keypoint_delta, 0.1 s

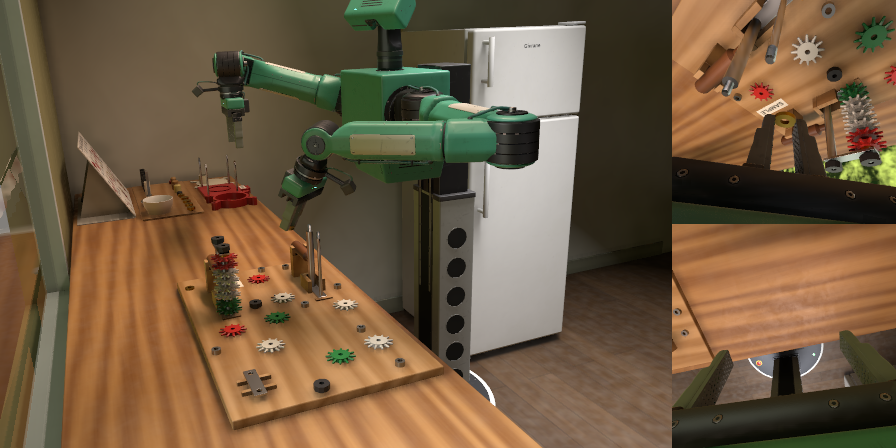R -295 270 1703, 0 100 0, -33 0 95, 110. L -118 386 1271, -39 89 21, -47 0 -88, 19. Base. Camera 580, -1 30 96, 100 4 0

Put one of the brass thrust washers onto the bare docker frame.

R500500500500500500500500500 L512490486517500535505500498 B500500500
